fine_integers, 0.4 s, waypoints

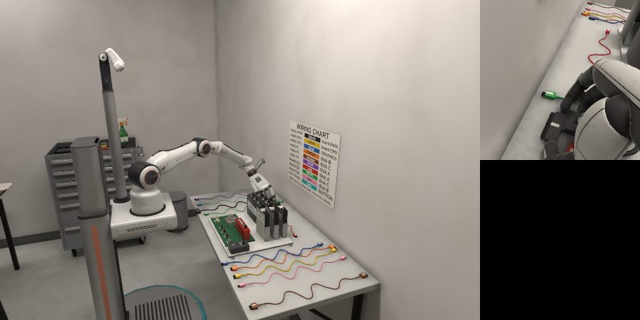R 833 199 11, 46 -1 -89, -3 -100 0, 36, tips 22 27 165, 21 106 166, 9 62 105, -14 57 94, -30 55 84. Base. Camera 36 -1400 814, 33 90 -29, 94 -34 -1
83327,19900,1054,30446,-510,7421,3597,2247,2675,16473,2132,10649,16633,912,6155,10526,-1432,5713,9352,-3043,5508,8424,0,0,0

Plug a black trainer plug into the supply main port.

83044,19774,2196,30243,-1122,7403,3933,2088,2614,17117,2150,11036,17368,913,6177,10460,-1442,5713,9369,-2996,5515,8422,-3,3,0
